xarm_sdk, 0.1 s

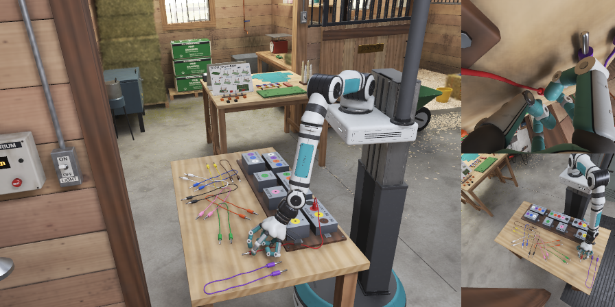R 547 437 -3, 58 14 -81, 78 19 59, 49, tips 0 28 100, 26 -8 108, 20 28 147, -20 28 147, -26 -9 108. Base. Camera 636 1470 891, 0 -91 -42, -100 3 -5
arm.set_servo_cartesian([546.7, 437.3, -2.8, 143.7, 0.0, 103.5])
arm.set_gripper_position(263)
arm.move_thumb(0.0, 28.3, 100.1)
arm.move_index(25.7, -8.4, 108.3)
arm.move_middle(20.4, 28.2, 146.6)
arm.move_ring(-20.3, 27.7, 146.8)
arm.move_little(-25.5, -8.6, 108.0)
base.move(0.0, 0.0, 0.0)

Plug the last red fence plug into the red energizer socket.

arm.set_servo_cartesian([547.5, 437.8, -5.9, 143.7, 0.0, 103.6])
arm.move_thumb(0.0, 28.1, 99.8)
arm.move_index(26.2, -8.7, 108.3)
arm.move_middle(20.2, 27.8, 146.8)
arm.move_ring(-20.6, 27.9, 146.9)
arm.move_little(-25.8, -8.4, 108.7)
base.move(-0.1, -0.1, 0.0)
